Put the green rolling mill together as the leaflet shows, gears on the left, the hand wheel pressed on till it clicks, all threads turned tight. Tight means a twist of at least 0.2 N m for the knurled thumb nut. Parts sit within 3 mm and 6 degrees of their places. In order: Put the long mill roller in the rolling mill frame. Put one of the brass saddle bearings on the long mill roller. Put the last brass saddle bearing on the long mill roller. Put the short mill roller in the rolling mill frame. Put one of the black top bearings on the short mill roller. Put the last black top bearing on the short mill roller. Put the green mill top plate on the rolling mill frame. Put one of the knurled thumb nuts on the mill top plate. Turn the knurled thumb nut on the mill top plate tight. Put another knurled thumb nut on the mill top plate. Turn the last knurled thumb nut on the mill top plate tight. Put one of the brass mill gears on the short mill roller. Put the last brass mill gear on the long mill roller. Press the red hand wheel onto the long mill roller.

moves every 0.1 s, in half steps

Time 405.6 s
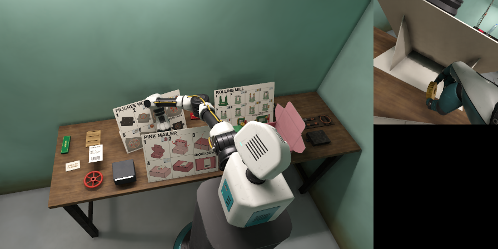C551 R487801472528596496523489403023t515520624i514571625m507545563r490543556l478541551e526725460

R613528506498486472500
R613524510496488473500
R614520512495490475500
R618516510495492475500
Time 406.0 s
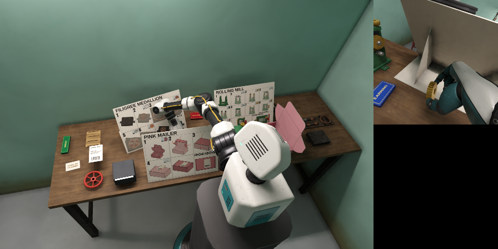C551 R510807475544590496528482406023t514520624i514571625m507545563r490543556l478541551e531725461

R618512510496492476500
R618510507496494476500
R618508503494496477500
R618508493493498478500
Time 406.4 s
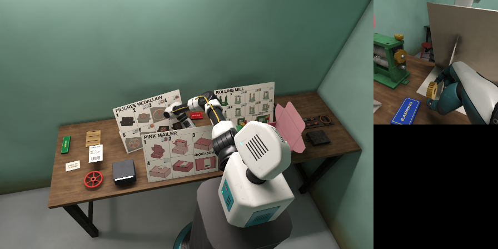C551 R533809477557582495528475407023t514520624i514571625m507545563r490543556l478541551e537723463

R617508484492500481500
R610508477493502483500
R599504472494506485500
R580502472495506486500
